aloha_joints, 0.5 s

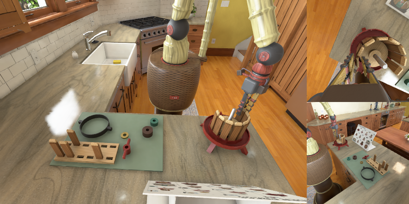R joints -35 10 38 97 0 33 7, 460 291 168, -1 1 -100, 48 -88 -1, 24. Torso joints 413. Base. Camera 1028 -127 653, -79 -1 -62, -2 100 1
[-0.619, 0.180, 0.670, 1.697, 0.002, 0.582, 0.121, 0.18, 0.413, 0.000, 0.000, 0.000]

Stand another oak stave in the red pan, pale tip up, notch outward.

[-0.619, 0.104, 0.621, 1.721, 0.001, 0.683, 0.121, 0.18, 0.413, 0.000, 0.000, 0.000]
